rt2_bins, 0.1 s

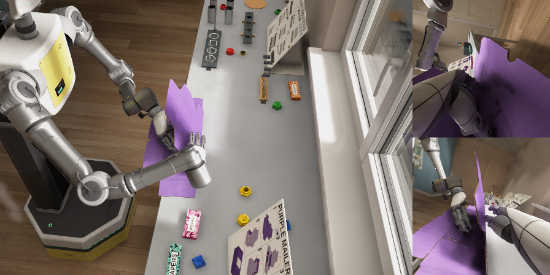R 630 -163 855, -29 33 -90, 9 94 32, 40, tips 30 105 101, 29 156 103, 5 165 110, -19 157 105. L 568 -20 795, 73 1 -69, -11 99 -10, 100, tips 9 7 133, 24 -106 137, 6 -113 135, -11 -113 131. Base. Camera 784 -1111 2056, -6 67 -74, 99 11 2

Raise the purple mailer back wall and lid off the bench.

0 118 127 126 123 140 131 159 128 128 127 128 128 128 128 128 128 128 128 128 128 128 128 129 116 128 46 128 128 128 128 128 128 128 128 128 128 128 128 128 128 128
